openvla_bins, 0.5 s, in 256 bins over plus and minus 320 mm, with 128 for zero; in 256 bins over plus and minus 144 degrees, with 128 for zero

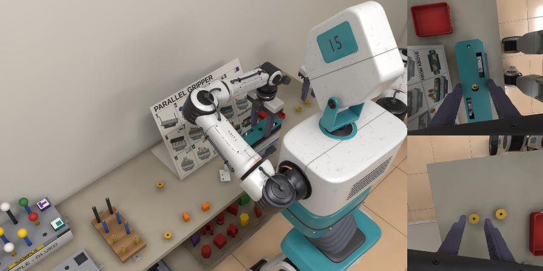R 450 -170 1738, 0 68 74, -90 33 -30, 41. L 209 -26 1490, 0 66 75, 66 56 -50, 56. Base. Camera 2070, 0 -67 -74

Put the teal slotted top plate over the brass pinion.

128 128 128 128 128 128 81 128 131 131 128 128 128 91 128 128 128
